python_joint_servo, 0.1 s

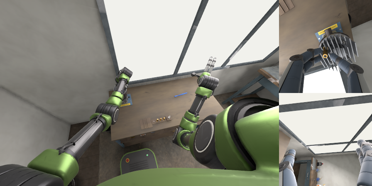R joints 40 10 121 0 -80 0, 547 -615 535, 77 -64 0, 0 0 100, 126, tips 0 -87 139, 12 86 140, -12 85 140. L joints -24 44 47 -39 -84 -92, 707 14 277, 6 -4 -100, 49 87 -1, 21, tips 0 21 145, 12 -18 146, -12 -17 146. Torso joints 834. Base. Camera 105 -18 1029, 56 -12 -82, -22 -98 0
right.servo_j([0.706, 0.168, 2.113, 0.007, -1.405, -0.007])
right.gripper.move(0.126)
right.move_thumb(0.000, -0.087, 0.139)
right.move_index(0.012, 0.086, 0.140)
right.move_middle(-0.012, 0.085, 0.140)
left.servo_j([-0.421, 0.771, 0.818, -0.687, -1.475, -1.605])
left.gripper.move(0.021)
left.move_thumb(0.000, 0.021, 0.145)
left.move_index(0.012, -0.018, 0.146)
left.move_middle(-0.012, -0.017, 0.146)
torso.move(0.834)
base.move(0.000, 0.000, 0.000)

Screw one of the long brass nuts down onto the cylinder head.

right.servo_j([0.706, 0.167, 2.115, 0.007, -1.406, -0.007])
right.move_index(0.012, 0.087, 0.139)
right.move_middle(-0.012, 0.086, 0.139)
left.servo_j([-0.411, 0.860, 0.664, -0.610, -1.706, -1.062])
left.move_thumb(0.000, 0.019, 0.146)
left.move_index(0.012, -0.019, 0.147)
left.move_middle(-0.012, -0.019, 0.146)
